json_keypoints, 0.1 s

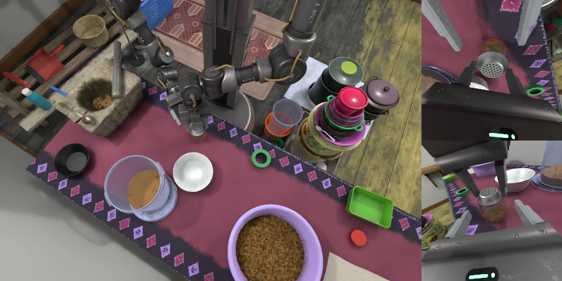R 327 -3 774, 61 76 -21, 78 -63 1, 96. L 363 44 790, 22 14 -96, -52 85 0, 64. Base. Camera 684 230 1614, -33 -13 -94, -36 93 0
{"right": {"points": [254.0, -94.2, 799.7, 282.0, 33.6, 774.0, 372.8, -39.1, 774.7]}, "left": {"points": [336.7, 27.1, 906.2, 341.1, 80.0, 790.5, 385.5, 8.0, 790.2]}, "base": [0.0, 0.0, 0.000]}

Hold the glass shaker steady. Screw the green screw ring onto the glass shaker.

{"right": {"points": [253.8, -94.3, 800.0, 281.9, 33.5, 774.3, 372.7, -39.2, 775.0]}, "left": {"points": [336.8, 27.2, 906.6, 341.3, 79.8, 790.9, 385.6, 7.9, 790.7]}}
